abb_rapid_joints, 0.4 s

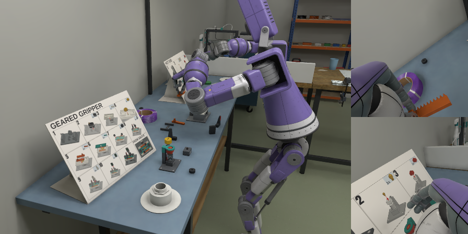R joints 108 87 -84 131 -142 76 -44, 497 -371 226, 66 24 -71, 34 -94 0, 83, tips 15 -2 124, 24 95 125, 7 96 125, -10 40 66. L joints 84 23 -56 118 36 -111 66, 483 29 168, 1 0 -100, -100 0 -1, 0, tips 15 -39 124, 17 -55 125, 7 -45 63, -10 -43 56. Torso joints 473. Base. Camera 31 1462 657, 29 -87 -39, -95 -32 0
T_ROB_R: MoveAbsJ [107.8,86.9,-84.2,131.0,-141.7,75.8,-44.2], vmax, fine, tool0;
T_ROB_R: g_MoveTo 82.5;
T_ROB_R: Set_thumb [14.8,-2.1,124.3];
T_ROB_R: Set_index [23.8,95.3,125.2];
T_ROB_R: Set_middle [6.7,95.5,125.4];
T_ROB_R: Set_ring [-9.9,39.9,65.8];
T_ROB_L: MoveAbsJ [84.0,22.8,-56.0,117.9,36.3,-110.5,66.3], vmax, fine, tool0;
T_ROB_L: g_MoveTo 0.0;
T_ROB_L: Set_thumb [15.0,-38.8,123.8];
T_ROB_L: Set_index [16.6,-55.0,125.1];
T_ROB_L: Set_middle [6.6,-44.7,62.8];
T_ROB_L: Set_ring [-10.2,-42.9,55.6];
Set_torso [473.0];
Set_base [0.0,0.0,0.0];

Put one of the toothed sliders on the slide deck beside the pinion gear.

T_ROB_R: MoveAbsJ [108.0,87.0,-84.0,131.1,-141.5,75.8,-44.3], vmax, fine, tool0;
T_ROB_R: g_MoveTo 82.3;
T_ROB_R: Set_thumb [14.9,-2.2,124.3];
T_ROB_R: Set_index [23.8,95.5,125.2];
T_ROB_R: Set_middle [6.6,95.7,125.4];
T_ROB_R: Set_ring [-9.9,39.9,65.2];
T_ROB_L: MoveAbsJ [85.9,22.1,-57.5,118.4,38.1,-111.4,68.7], vmax, fine, tool0;
T_ROB_L: Set_thumb [15.8,-48.7,120.6];
T_ROB_L: Set_index [18.2,-44.8,121.2];
T_ROB_L: Set_middle [6.6,-44.7,62.6];
T_ROB_L: Set_ring [-10.2,-43.0,55.5];
Set_torso [472.0];
Set_base [-0.2,-0.2,0.0];
